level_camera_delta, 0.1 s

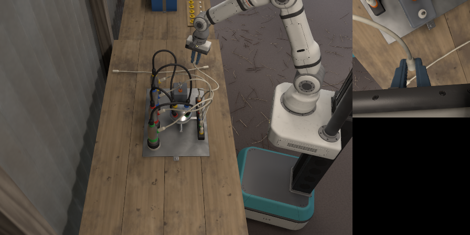R 94 1041 1209, -11 99 -2, -92 -10 38, 14. Base. Camera 2057, 0 77 63, 100 0 0

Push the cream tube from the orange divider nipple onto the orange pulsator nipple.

R492505490482507506486 B500500500
